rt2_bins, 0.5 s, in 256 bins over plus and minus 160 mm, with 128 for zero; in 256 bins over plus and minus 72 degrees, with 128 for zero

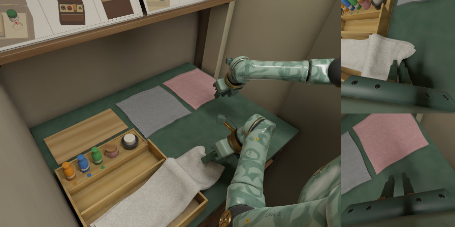R 608 -169 895, 43 -13 -89, -24 -97 3, 22. L 398 86 871, 40 40 -82, 6 -91 -41, 6. Base. Camera 117 457 1495, 58 -43 -69, -57 -82 4

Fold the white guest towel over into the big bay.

0 128 128 128 128 128 128 205 124 186 174 120 136 132 246 128 128 128
